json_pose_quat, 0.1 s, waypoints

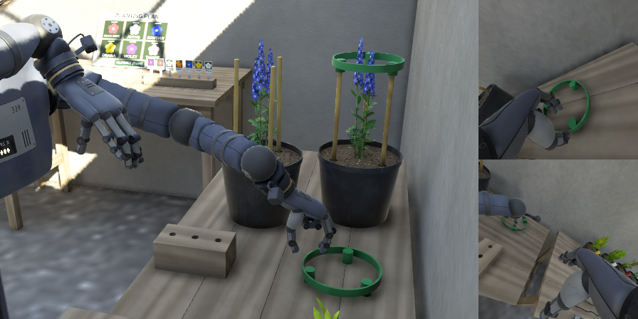R 434 -83 355, 0 0 -100, 100 0 0, 96, tips 15 -12 123, 21 106 124, 4 106 125, -13 107 122, -28 104 102. L 728 190 87, 2 2 -100, -88 -47 -3, 42, tips 15 -18 124, 24 -75 126, 6 -76 125, -10 -40 66, -21 -39 60. Base. Camera 981 -790 686, -36 86 -37, 92 39 0
{"right": {"position": [0.434, -0.083, 0.355], "rotation": [0.000, 0.707, 0.707, 0.000], "gripper": 0.096, "thumb": [0.015, -0.012, 0.123], "index": [0.021, 0.106, 0.124], "middle": [0.004, 0.106, 0.125], "ring": [-0.013, 0.107, 0.122], "little": [-0.028, 0.104, 0.102]}, "left": {"position": [0.728, 0.190, 0.087], "rotation": [0.015, -0.859, 0.512, -0.002], "gripper": 0.042, "thumb": [0.015, -0.018, 0.124], "index": [0.024, -0.075, 0.126], "middle": [0.006, -0.076, 0.125], "ring": [-0.010, -0.040, 0.066], "little": [-0.021, -0.039, 0.060]}, "base": [0.000, 0.000, 0.000]}

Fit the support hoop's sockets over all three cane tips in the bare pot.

{"right": {"position": [0.433, -0.083, 0.355]}, "left": {"position": [0.731, 0.189, 0.078], "rotation": [0.001, -0.868, 0.497, 0.000], "middle": [0.006, -0.076, 0.126], "ring": [-0.010, -0.040, 0.065]}}
